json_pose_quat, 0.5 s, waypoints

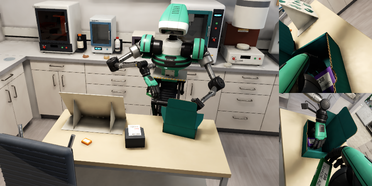R 402 -81 1044, 0 0 -100, 60 80 0, 85, tips 15 -5 125, 21 95 125, 4 96 125, -13 89 121, -28 90 109. L 482 128 858, 1 0 -100, -14 99 0, 54, tips 15 -12 125, 21 -80 125, 4 -81 125, -12 -81 121, -28 -78 109. Base. Camera 1933 126 1818, -88 -17 -45, -21 98 3
{"right": {"position": [0.402, -0.081, 1.044], "rotation": [0.001, -0.316, -0.949, 0.001], "gripper": 0.085, "thumb": [0.015, -0.005, 0.125], "index": [0.021, 0.095, 0.125], "middle": [0.004, 0.096, 0.125], "ring": [-0.013, 0.089, 0.121], "little": [-0.028, 0.090, 0.109]}, "left": {"position": [0.482, 0.128, 0.858], "rotation": [0.003, -0.069, 0.998, -0.001], "gripper": 0.054, "thumb": [0.015, -0.012, 0.125], "index": [0.021, -0.080, 0.125], "middle": [0.004, -0.081, 0.125], "ring": [-0.012, -0.081, 0.121], "little": [-0.028, -0.078, 0.109]}, "base": [0.000, 0.000, 0.000]}

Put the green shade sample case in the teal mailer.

{"right": {"rotation": [0.001, -0.316, -0.949, 0.000], "gripper": 0.070, "thumb": [0.015, 0.015, 0.127], "index": [0.021, 0.080, 0.126], "middle": [0.004, 0.092, 0.125], "little": [-0.028, 0.092, 0.108]}, "left": {"rotation": [0.006, -0.074, 0.997, -0.005], "gripper": 0.069, "thumb": [0.015, -0.004, 0.125], "index": [0.021, -0.088, 0.125], "middle": [0.004, -0.088, 0.125], "ring": [-0.012, -0.088, 0.121], "little": [-0.028, -0.091, 0.109]}}
